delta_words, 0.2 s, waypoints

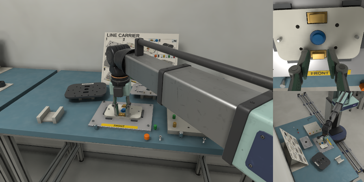R -59 393 580, 0 100 0, 99 0 -14, 32. Base. Camera 1279, 0 46 89, 100 0 0

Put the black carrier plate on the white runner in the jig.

R left 11 up 27 away 11 cw 5 open 3 B500500500
